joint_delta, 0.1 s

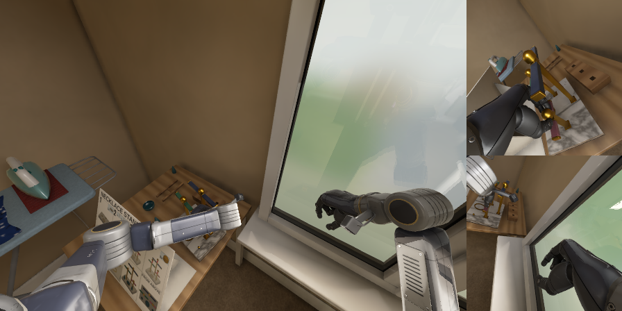R joints 61 35 -48 121 47 -102 -8, 423 -242 1063, 0 0 -100, 91 42 0, 11, tips 15 29 124, 15 65 125, 6 43 74, -10 40 66, -22 39 60. L joints 22 52 -95 82 15 -105 118, 491 150 879, 3 11 -99, -55 -83 -11, 18, tips 16 -31 124, 24 -64 125, 6 -64 125, -9 -40 59, -21 -41 54. Torso joints 671. Base. Head 4 39. Camera 120 5 1543, 77 6 -64, 7 -100 0

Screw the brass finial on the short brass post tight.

R501499499499499501499500t500500500i500499500m500500499l501500499 L618543371611468655375485t500484495i498509497m500507497r499499498l500500498 B500500500
